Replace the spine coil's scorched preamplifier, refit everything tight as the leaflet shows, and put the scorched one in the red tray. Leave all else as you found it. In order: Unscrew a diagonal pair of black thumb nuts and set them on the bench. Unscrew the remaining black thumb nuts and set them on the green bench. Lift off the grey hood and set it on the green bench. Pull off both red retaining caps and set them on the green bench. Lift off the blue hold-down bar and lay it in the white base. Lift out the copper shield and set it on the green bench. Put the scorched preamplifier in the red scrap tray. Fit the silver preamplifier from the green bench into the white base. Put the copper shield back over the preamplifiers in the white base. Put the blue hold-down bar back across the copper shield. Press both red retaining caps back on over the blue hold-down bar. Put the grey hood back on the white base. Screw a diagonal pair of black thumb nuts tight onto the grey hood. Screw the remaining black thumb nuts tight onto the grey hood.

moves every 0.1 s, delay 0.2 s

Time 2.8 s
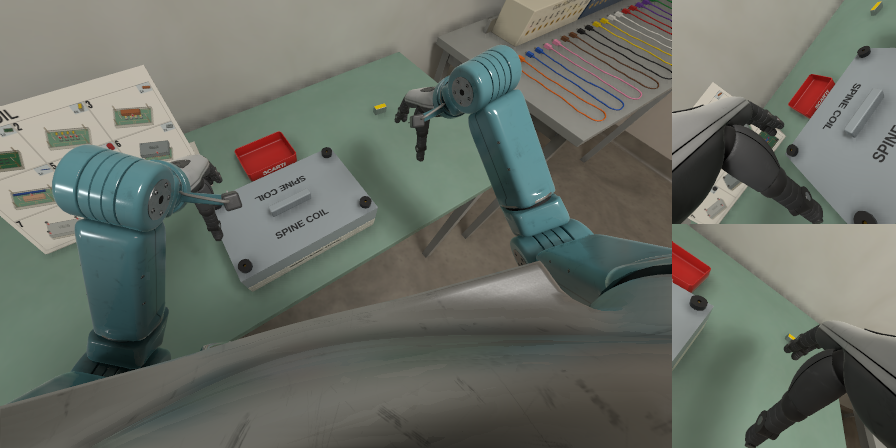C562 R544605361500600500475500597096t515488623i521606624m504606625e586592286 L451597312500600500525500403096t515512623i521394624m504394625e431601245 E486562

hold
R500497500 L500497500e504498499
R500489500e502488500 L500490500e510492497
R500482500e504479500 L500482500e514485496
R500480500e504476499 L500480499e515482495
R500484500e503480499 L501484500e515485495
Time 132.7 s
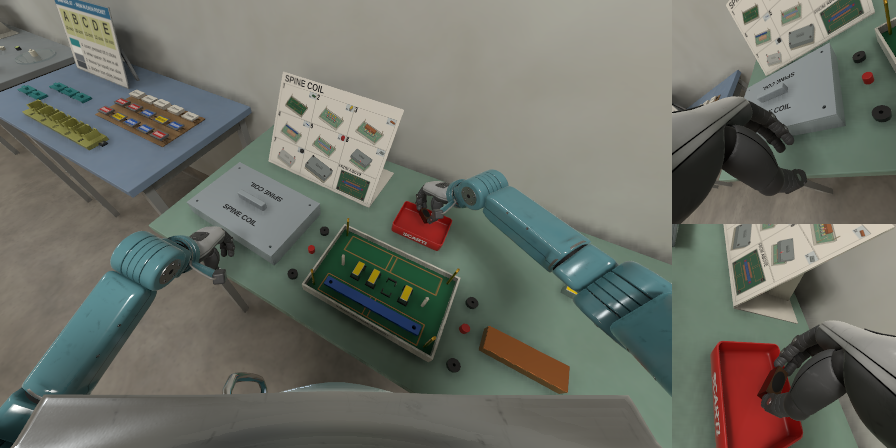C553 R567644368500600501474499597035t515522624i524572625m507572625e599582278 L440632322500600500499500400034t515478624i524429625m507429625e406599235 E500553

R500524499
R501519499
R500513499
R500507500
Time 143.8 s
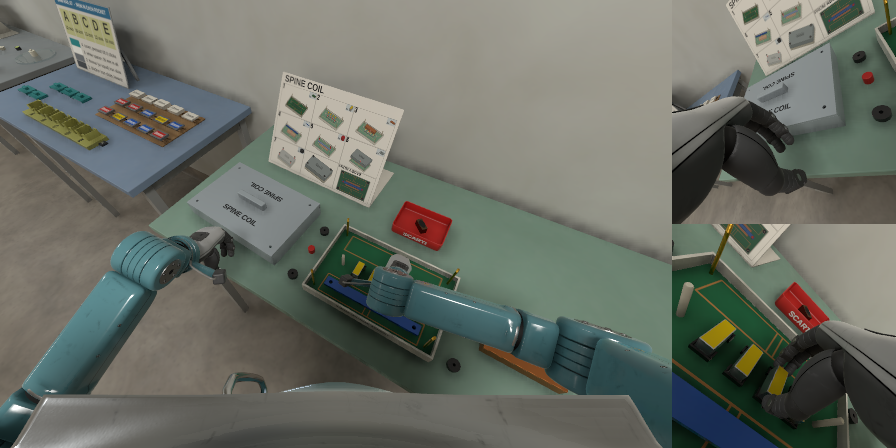C553 R537653319502600501551498586035t514522624i524571626m506572625e589596266 L440632322500600500499500400034t515478624i524429625m507429625e406599235 E500553

Rt501503500i500498500m500498500
Rt500499500i500501500m500501500
Ri500501500
Rt500499500i500502500m500502500
Rt500498500i500503500m500503500
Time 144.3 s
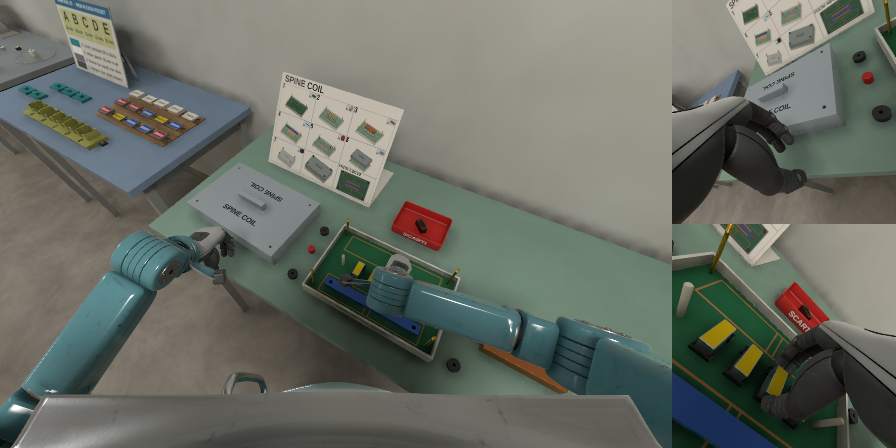C553 R537653319502600501551498586038t514520625i524573626m506573626e589596266 L440632322500600500499500400034t515478624i524429625m507429625e406599235 E500553

Rt500494500i500506500m500506500
Rt500493500i500507500m500507500
hold
Rt501498500
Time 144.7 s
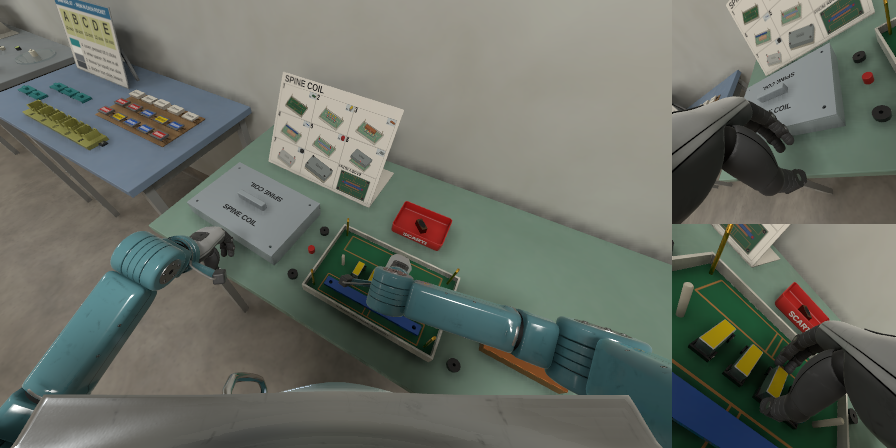C553 R537653319502600501551498586046t514516625i524577626m506578626e589596266 L440632322500600500499500400034t515478624i524429625m507429625e406599235 E500553

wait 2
R500499500
R500492500
R502485502
R506486510500500501500
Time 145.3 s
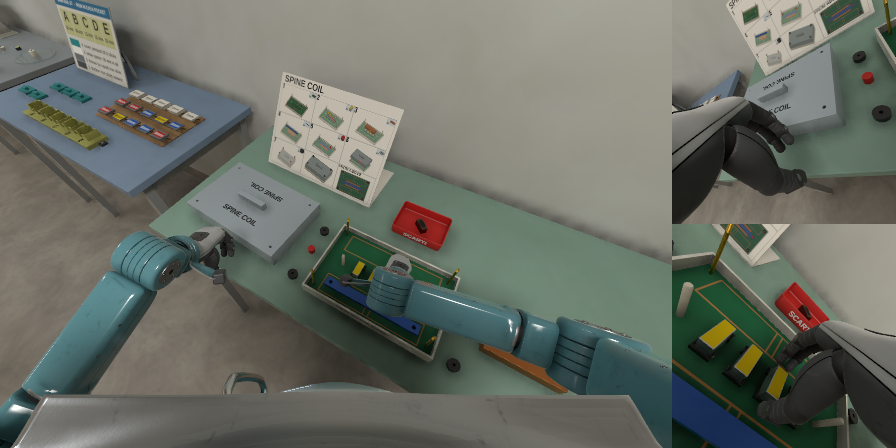C553 R537653319502600501551498586054t515513625i524581626m506581626e589596266 L440632322500600500499500400034t515478624i524429625m507429625e406599235 E500553

R510493518499500502500
R511501519
R507506513
R504508506
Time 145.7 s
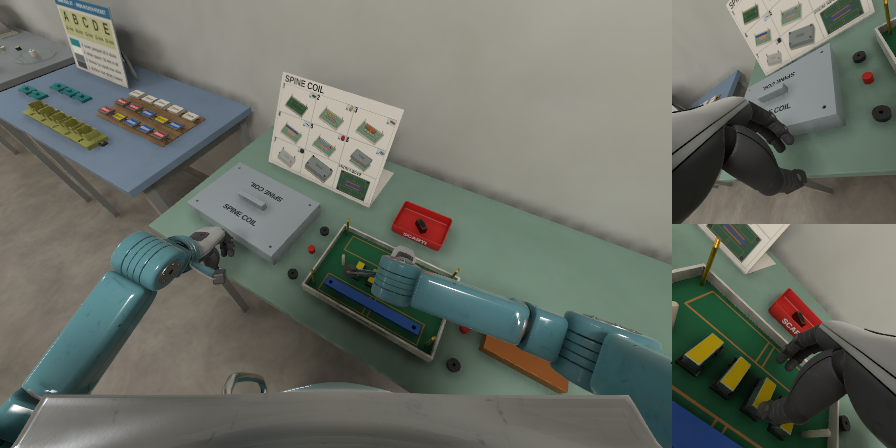C553 R539648322501600500551499586054t515513625i524581626m506581626e592594268 L440632322500600500499500400034t515478624i524429625m507429625e406599235 E500553

R501508502
R500508500e500500501
R500510499500500500500
R501510499
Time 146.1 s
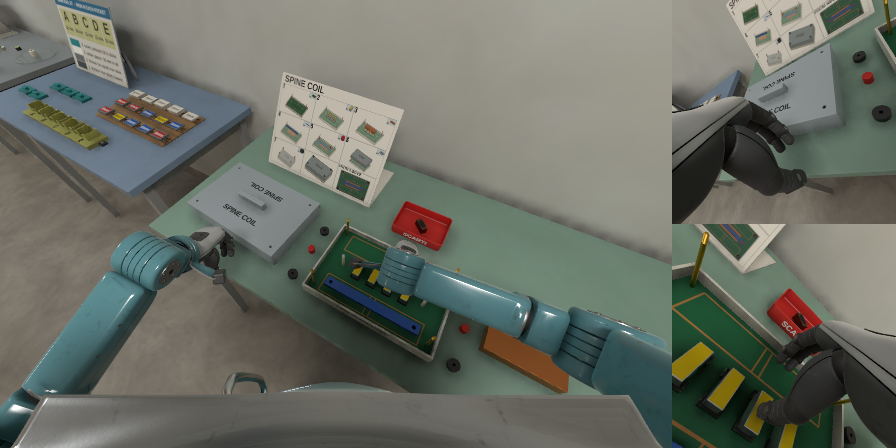C553 R541650326500600500551500586055t515511624i524581626m506581626e592594268 L440632322500600500499500400034t515478624i524429625m507429625e406599236 E500553

hold
R501505498t503503500
R501500497
R497495492t503503500
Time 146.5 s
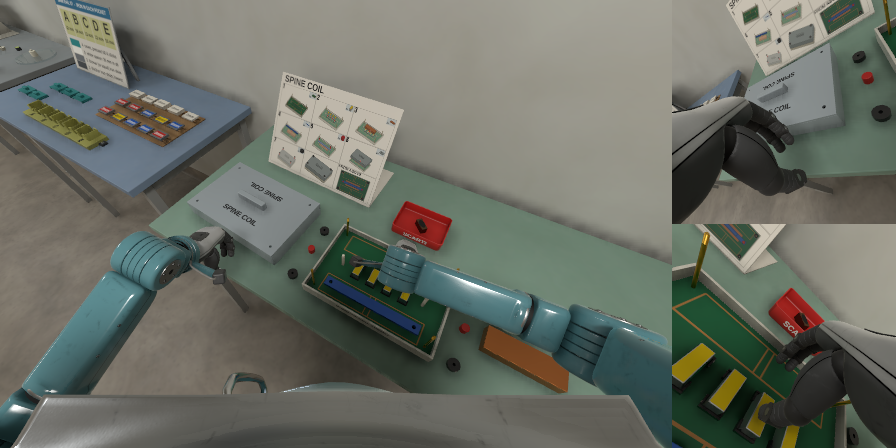C553 R541651327499600499551501586055t513511624i524581626m506581626e592593269 L440632323500600500499500400034t515478624i524429625m507429625e406599236 E500553

R493492487t503502500
R489496483t500499500
R489504482
R493512488
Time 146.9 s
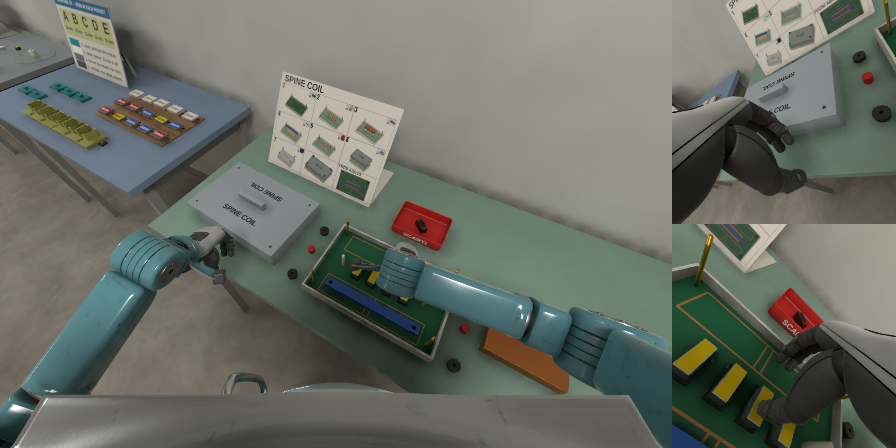C553 R540649323500600500551500586052t516514624i524581626m506581626e592594268 L440631322500600500499500400034t515478624i524429625m507429625e406599235 E500553

R498516496
R500511500
R500504500
hold
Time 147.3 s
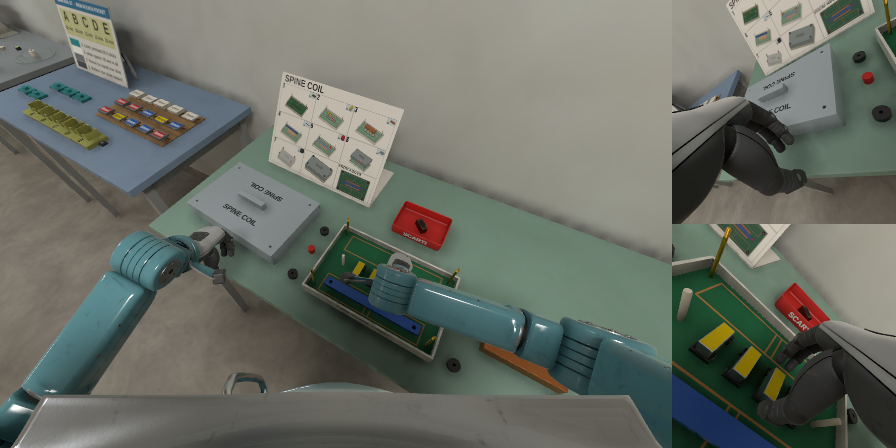C553 R537653319500600500551500586053t516513624i524581626m506581626e590596265 L440631322500600500499500400034t515478624i524429625m507429625e406599235 E500553

hold
Rt499505500i500495499m500494499
hold
Ri500495500
Rt500504500i500495500m500495500
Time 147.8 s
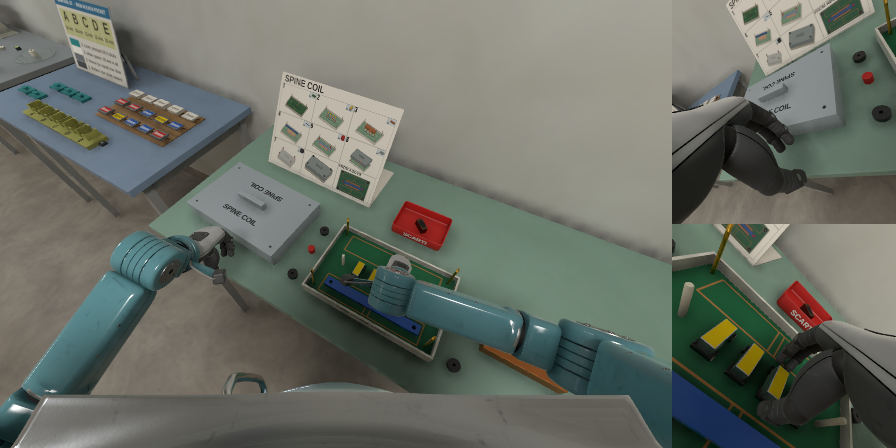C553 R537654319500600500551500586052t515514624i524580626m506580626e590596265 L440631322500600500499500400034t515478624i524429625m507429625e406599235 E500553

Rt500504500i500495500
Ri500495500m500496500
Rt500504500i499500500m500501500
Rt500503500i499499500m500499500
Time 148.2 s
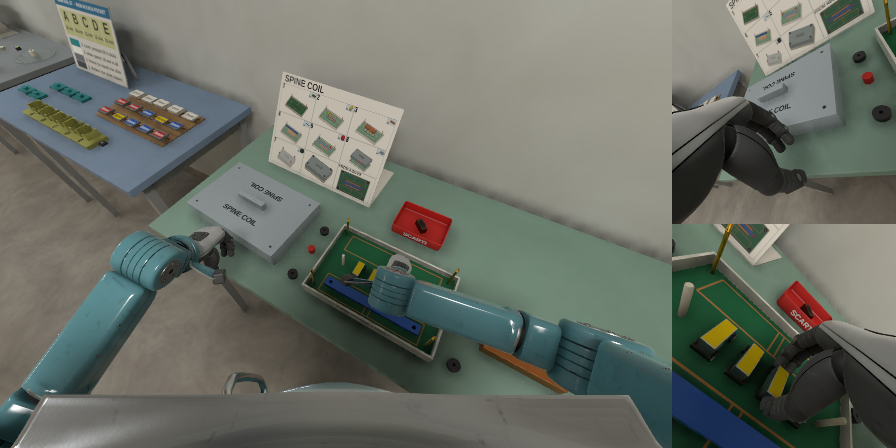C553 R537654319500600500551500586039t515519624i524573625m506573625e590596265 L440632322500600500499500400034t515478624i524429625m507429625e406599235 E500553

Rt501509498i499495499m500495499
Rt501516497i499491499m500492498
Rt501517496i499491498m500491497
R500499499t501518496i499490498m500490497
Ri499490498
R499498499
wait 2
Rt501513497i500492498m499493498
Rt500504499i500497499m500497499
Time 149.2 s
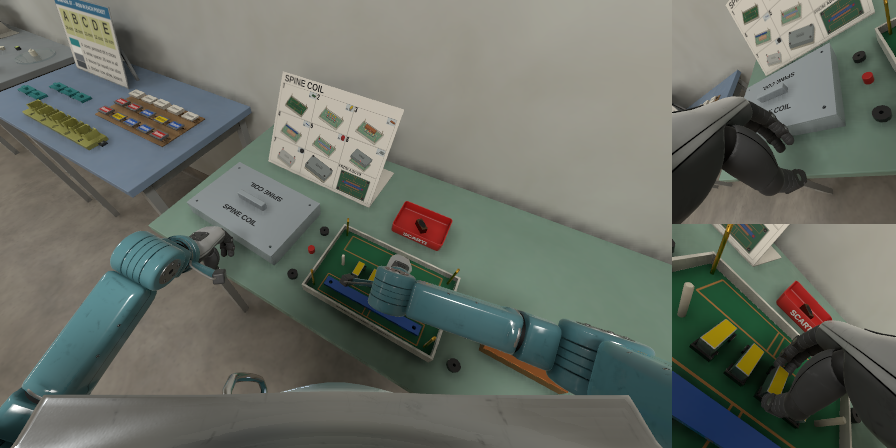C553 R537654318500600500551500586036t515522624i524572625m507572625e590596265 L440632322500600500499500400034t515478624i524429625m507429625e406599235 E500553

Rt500499500i500501500m500501500
Rt500499500i499501500m500501500
Rt500498500i499502500m500502500
R500499500t500498500i500502500m500502500
Rt500494500i500505500m500505500
Rt500489500i500510500m500510500
Rt500486500i500514500m500513500
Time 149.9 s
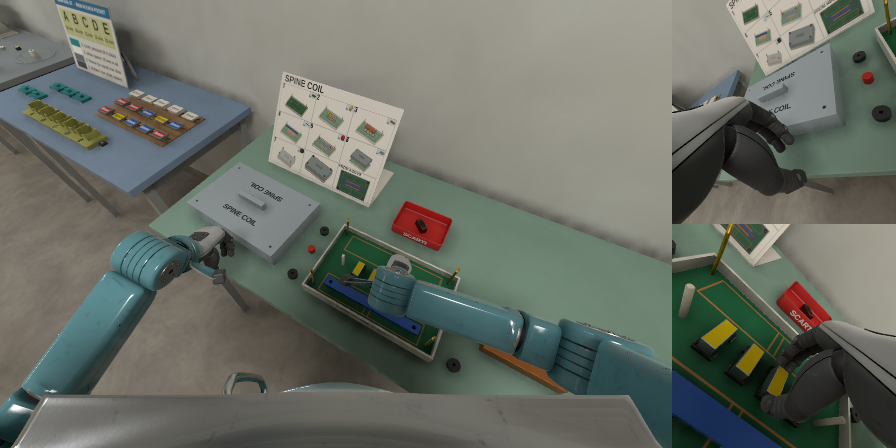C553 R537653318500600500551500586041t515520624i523575626m507575625e590596265 L440632322500600500499500400034t515478624i524429625m507429625e406599235 E500553

Rt500489500i500510500
hold
hold
R501498500
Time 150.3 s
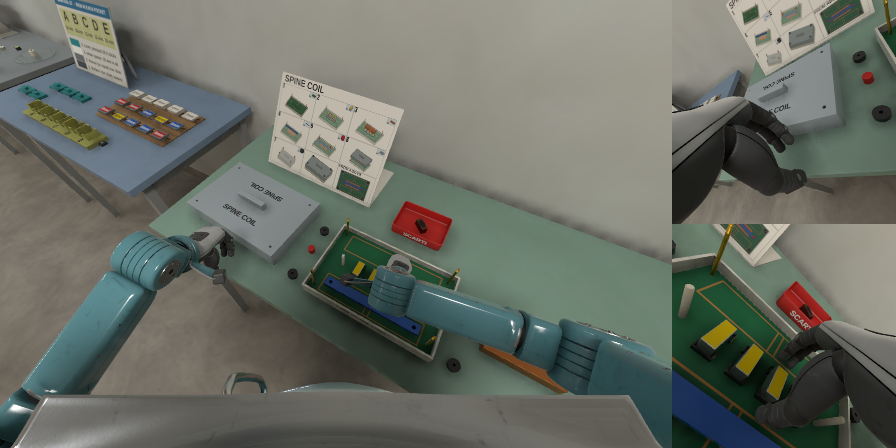C553 R537653318500600500551500586067t515507624i523588626m507588626e590596265 L440632322500600500499500400034t515478624i524429625m507429625e406599235 E500553

R506487500500498500500e511493504
R514475501500496500500
R530472502500492500500
R544475503500487500500
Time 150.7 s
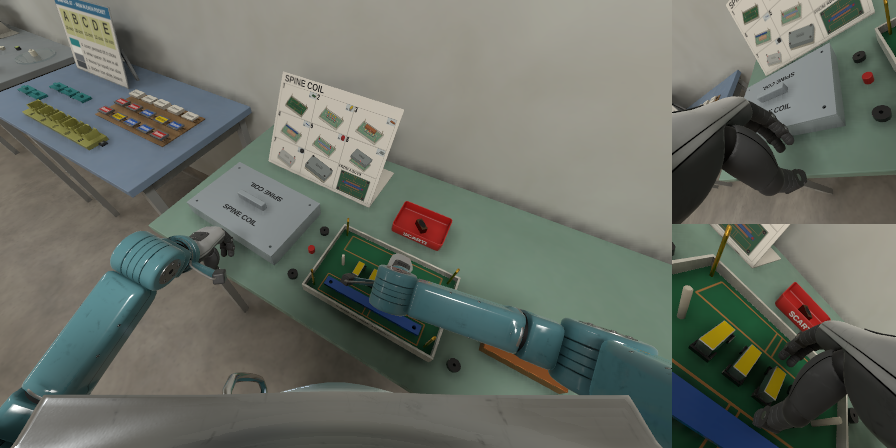C553 R538651318500600500550500587070t515504624i523589626m507589625e592595266 L440632322500600500499500400034t515478624i524429625m507429625e406599235 E500553

R554484503500484500500
R557493503500484500500e555458480
R556503503499484500500
R552508503500485500500
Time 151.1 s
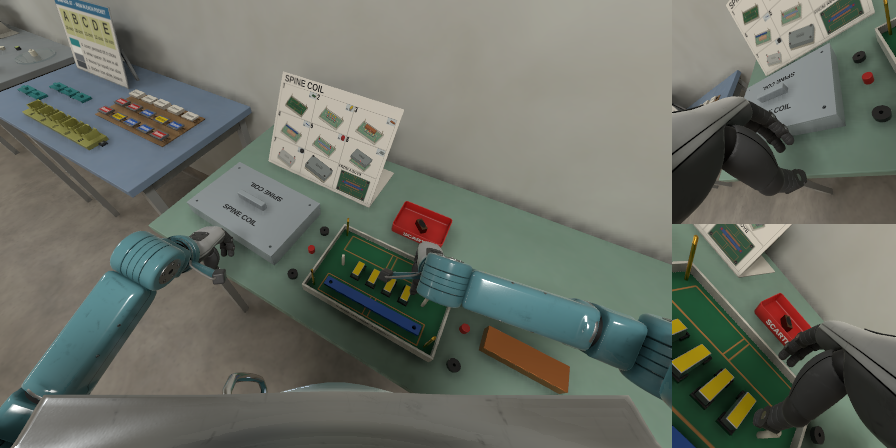C553 R554641320500600500535499594070t515504624i523589626m507589625e611585262 L440631322500600500499500400034t515478624i524429625m507429625e406599235 E500553

R541509502500489500500
R528506502500493501500
R513503502500496501500
hold
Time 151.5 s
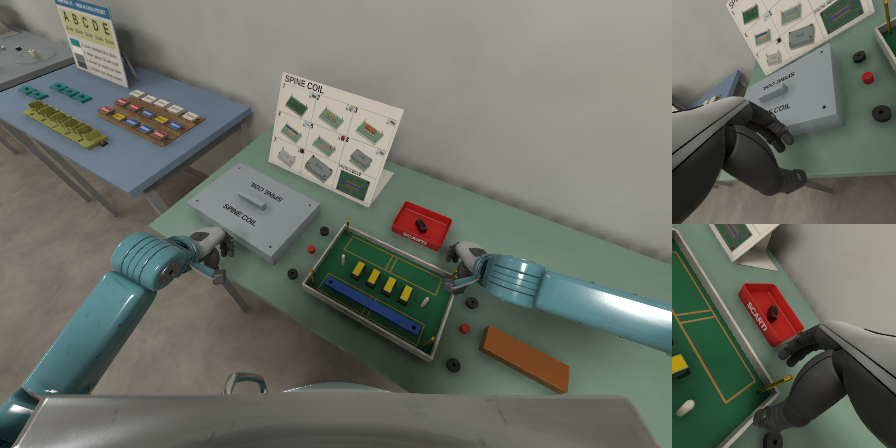C553 R575643321501600500515500599070t515504624i523589626m507589625e626570254 L440632322500600500499500400034t515478624i524429625m507429625e406599235 E500553

R500500500
hold
hold
B500501496
B501505486
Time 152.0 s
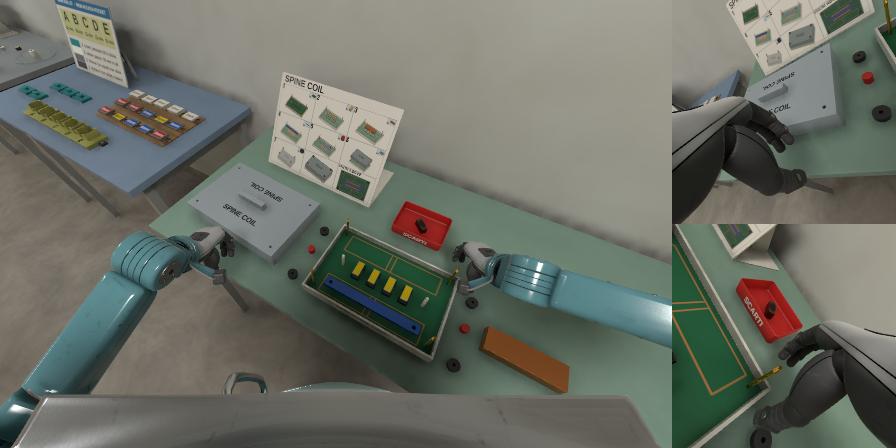C553 R579644321500600500511500599070t515504624i523589626m507589625e628568252 L440632322500600500499500400034t515478624i524429625m507429625e406599235 E500553

B503509472
R499500500 B505514458
B506517447
B507520437
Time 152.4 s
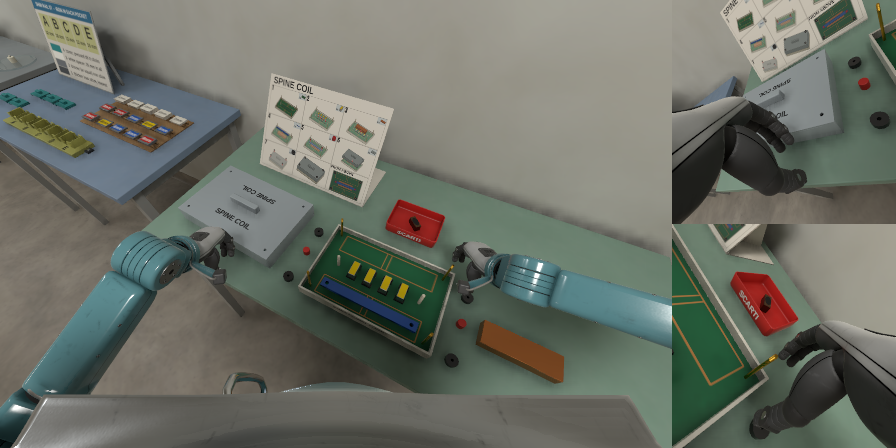C553 R579644321500600500511500599070t515504624i523589626m507589625e628568254 L440632322500600500499500400034t515478624i524429625m507429625e406599234 E500553

B508522431
B508523428
B508523428
B508522431
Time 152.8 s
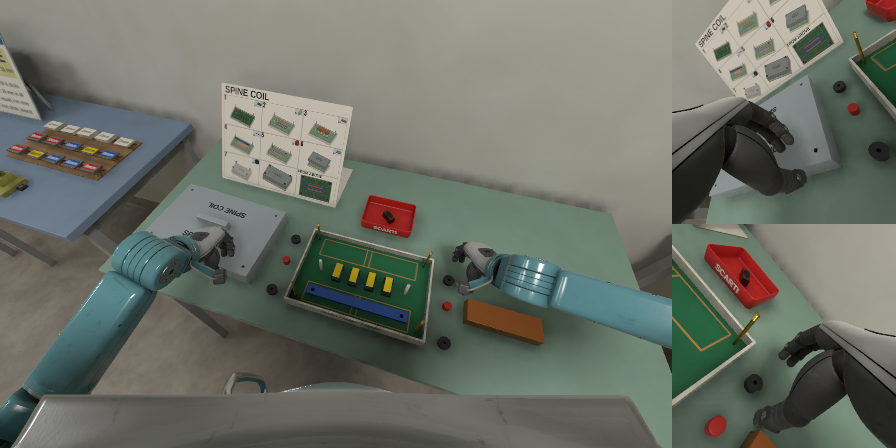C553 R579644321500600500511500599070t515504624i523589626m507589625e628568255 L440632322500600500499500400034t515478624i524429625m507429625e407599232 E500553

B507520437
B506517446
B504513458
B503508472
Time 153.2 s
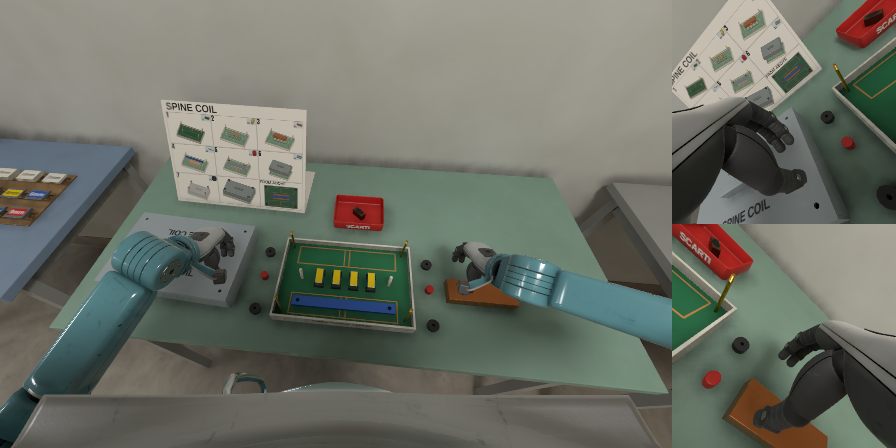C553 R579644321500600500511500599070t515504624i523589626m507589625e628568254 L440632322500600500499500400034t515478624i524429625m507429625e407599233 E500553

B501504487
hold
hold
hold
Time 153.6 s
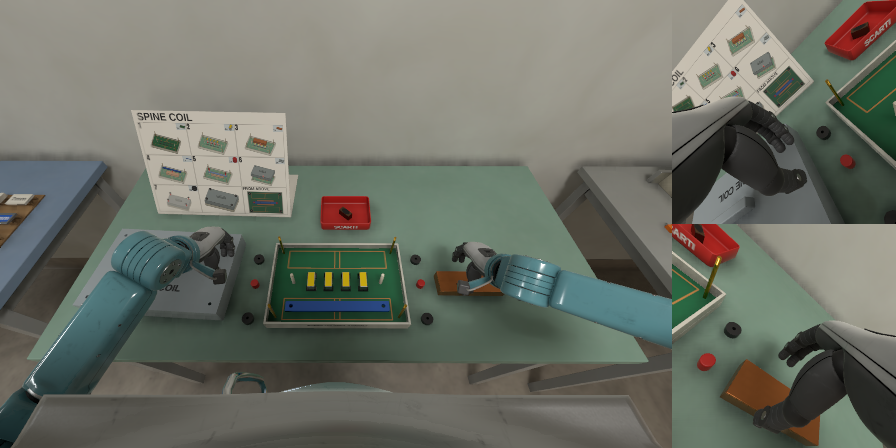C553 R579644321500600500511500599070t515504624i523589626m507589625e628568252 L440632322500600500499500400034t515478624i524429625m507429625e406599235 E500553

hold
R513506501500496500500
R525511502500493500500
R528512502500493500500
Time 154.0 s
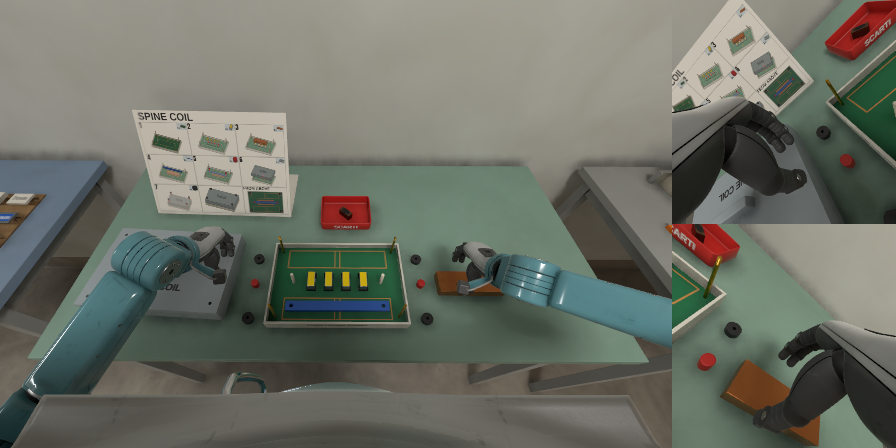C553 R579644321499600500510500599070t515504624i523589626m507589625e628568252 L440632322500600500499500400034t515478624i524429625m507429625e406599235 E500553

R522510502500494500500
R512506501
R505502500
R501500500500500500500
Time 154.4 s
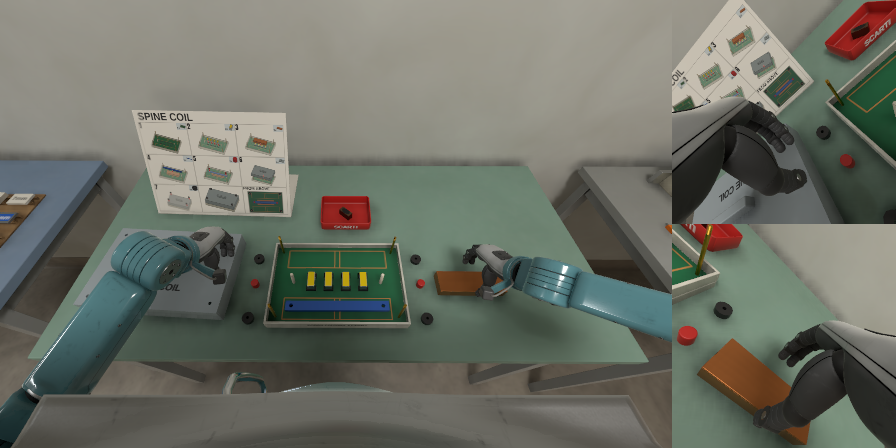C553 R589649322500600500501500600070t515504624i523589626m507589625e630564250 L440632322500600500499500400034t515478624i524429625m507429625e406599235 E500553

hold
hold
R499510499
R499520498500501500500
R500521499
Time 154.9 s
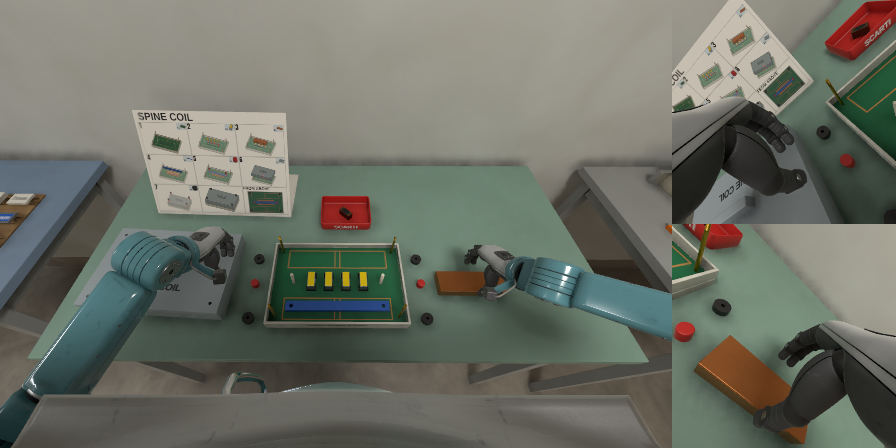C553 R590649322500600500501500600070t515504624i523589626m507589625e631563250 L440632322500600500499500400034t515478624i524429625m507429625e406599235 E500553

R500515500
R500508500
hold
hold
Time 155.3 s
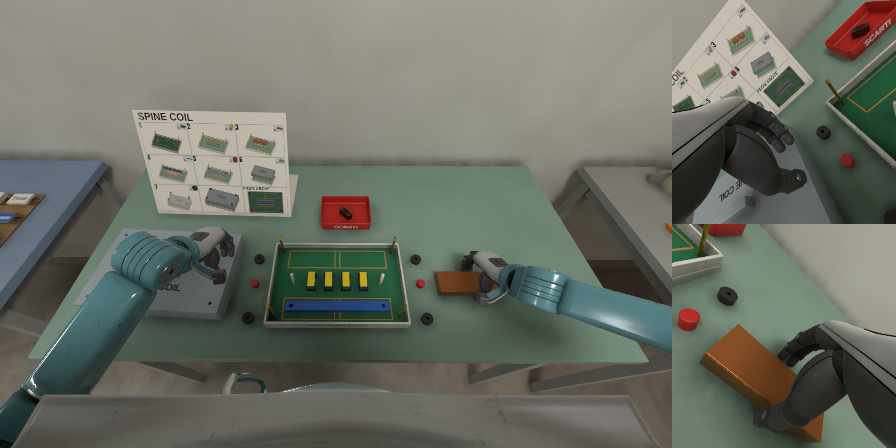C553 R590657322500600500501500600070t515504624i523589626m507589625e628568250 L440632322500600500499500400034t515478624i524429625m507429625e406599235 E500553

Rt500504500i500499500m500497500
Rt500506500i500496500m500495500
Rt500506500
Rt500505500i500496500m500495500
Rt500505500i500496500m500495500
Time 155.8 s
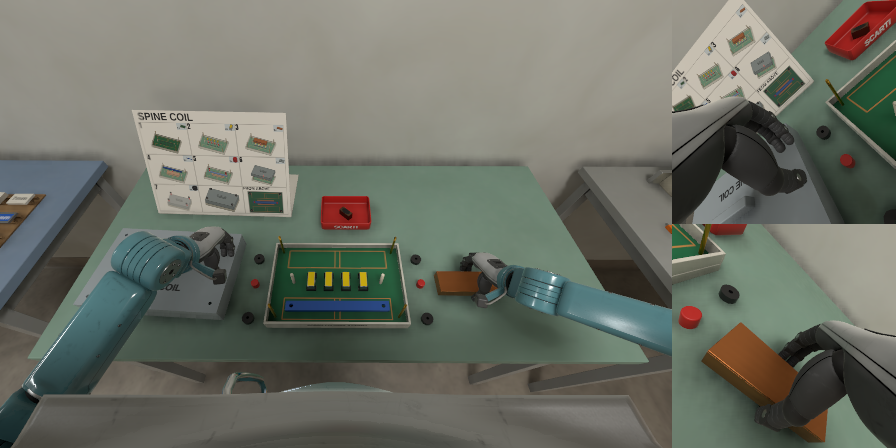C553 R590657322500600500501500600063t515508624i523587626m507586626e628569250 L440632322500600500499500400034t515478624i524429625m507429625e406599235 E500553

Rt500504500i500496500m500495500
Rt500504500i500496500m500498500
Rt500499500i500496500m499500500
Ri500496500
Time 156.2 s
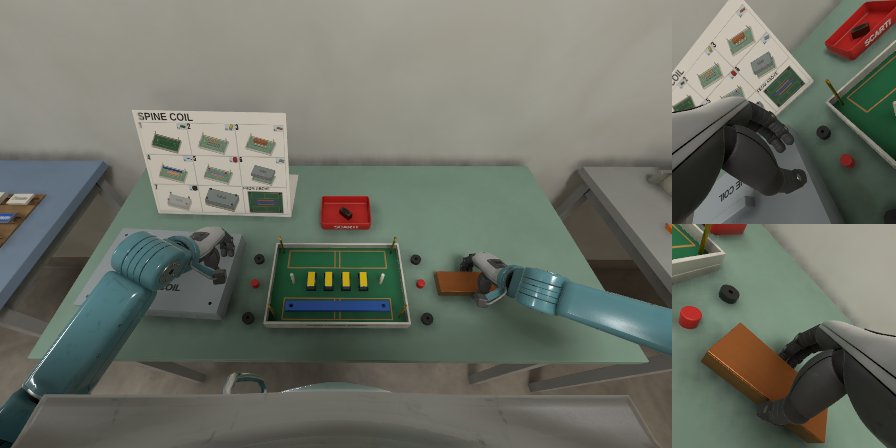C553 R590657322500600500501500600054t515513624i523582626m507581626e628569250 L440632322500600500499500400034t515478624i524429625m507429625e406599235 E500553

Rt500504500i500498500m500497499
Rt501515498i500495499m500492498
Rt501524496i500491498m500489497
Rt502525496i499490499m500489498
R500498500t501525495i499488498m500487497
R499494500i499488499
R494485500
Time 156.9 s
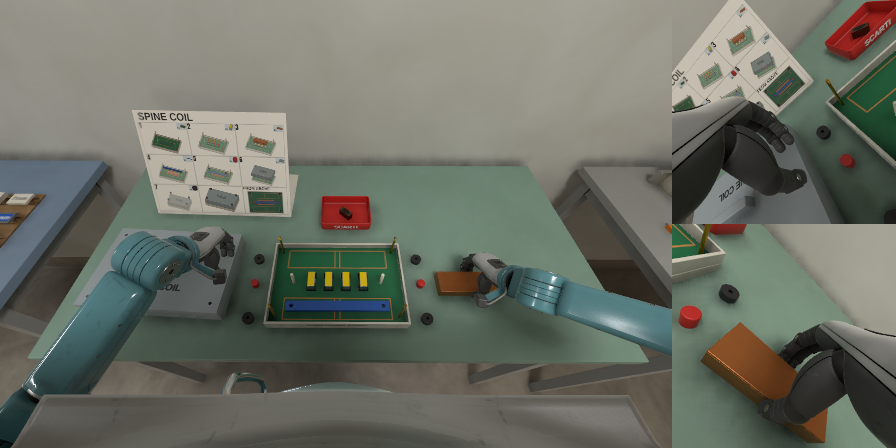C553 R590657322500600500501500600050t515515624i524580625m506580625e628569250 L440632322500600500499500400034t515478624i524429625m507429625e406599235 E500553

R486476500
R470471501
R455471501e493505514
R445473501
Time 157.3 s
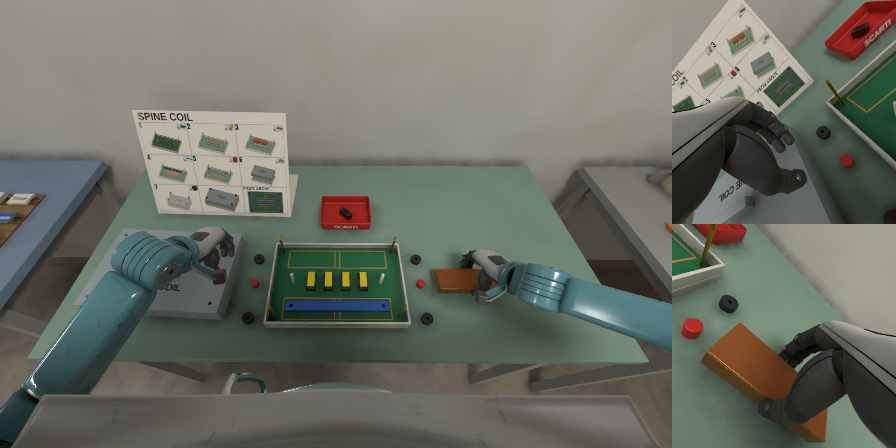C553 R588653322500600500501500600050t515515624i524580625m507580625e629567250 L440632322500600500499500400034t515478624i524429625m507429625e406599235 E500553

R442475500
R441480500
R440486500
R438493501e460528528
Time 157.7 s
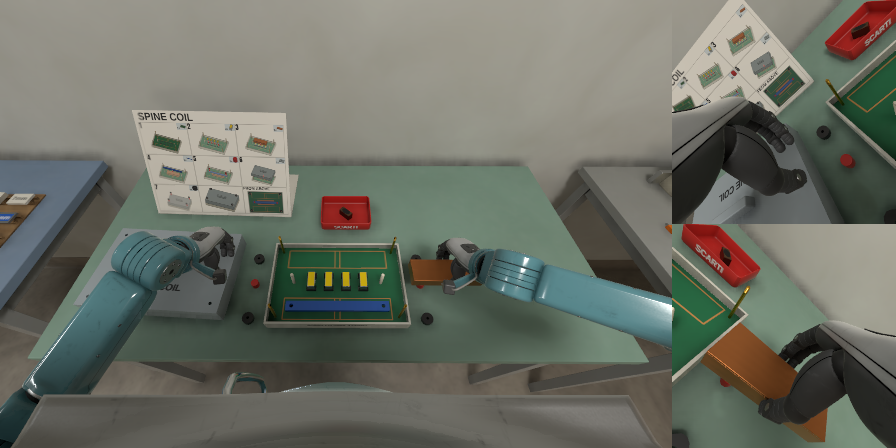C553 R566640322500600500502500600050t515515624i524580625m507580625e624572257 L440632322500600500499500400034t515478624i524429625m507429625e406599235 E500553

R438497501500499500500e455526528
R438499501t503524495e451524525
R438499500e447522522
R438500500e445518519
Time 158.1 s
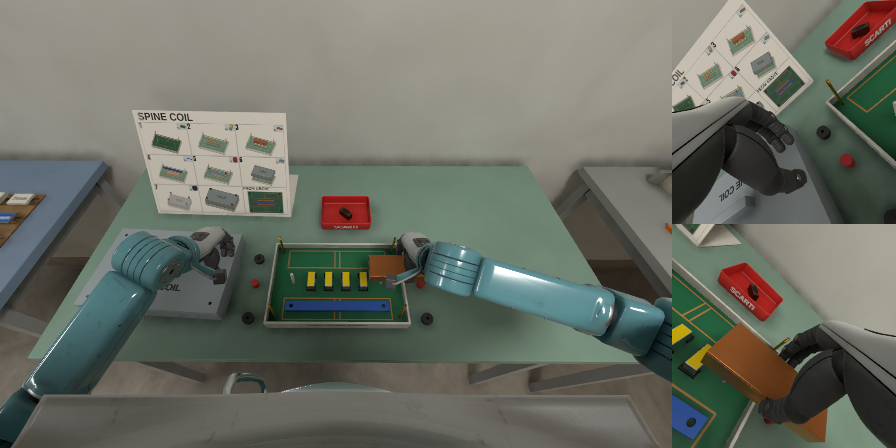C553 R540636322500600500501500600050t515515624i524580625m507580625e608583268 L440632322500600500499500400034t515478624i524429625m507429625e406599235 E500553

R440502500e446514516
R450509500e454510509
R463516500e465508503
R480520500e480506498
